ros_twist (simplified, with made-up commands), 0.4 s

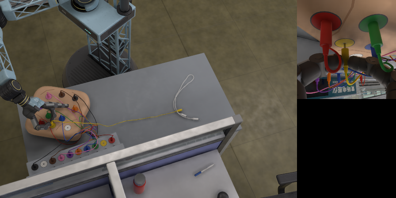R 661 372 113, -21 63 -74, -97 -22 9, 5, tips 0 -16 158, 30 111 167, 0 12 160, -30 114 166. Base. Camera 952 1186 1811, -39 -28 -88, -67 74 6

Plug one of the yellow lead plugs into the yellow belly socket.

twist: {linear: {x: 0.001, y: -0.001, z: 0.001}, angular: {x: -0.03, y: -0.01, z: 0.00}}
gripper: {position: 0.000}
thumb: {thumb_x: 0.000, thumb_y: 0.005, thumb_z: -0.002}
index: {index_x: 0.000, index_y: -0.030, index_z: 0.016}
middle: {middle_x: 0.000, middle_y: -0.008, middle_z: -0.005}
ring: {ring_x: 0.000, ring_y: -0.014, ring_z: 0.010}
cmd_vel: {linear: {x: 0.000, y: 0.000}, angular: {z: 0.000}}
